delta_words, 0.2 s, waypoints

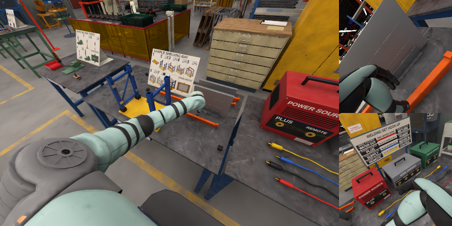R 476 140 27, -31 57 76, 93 34 13, 81, tips 13 -10 103, 18 89 104, 3 90 105. L 160 586 531, -7 100 4, -53 0 -85, 35, tips 13 -16 104, 18 -64 105, 4 -63 105. Base. Head 32 43. Camera 1404, -4 74 67, 100 5 0

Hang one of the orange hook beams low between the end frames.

R right 0 tipaway 0t500500500i500500500m500500500 L left 1 down 5 tipaway 0 open 1t500500500i500500500m500499500 B500500500
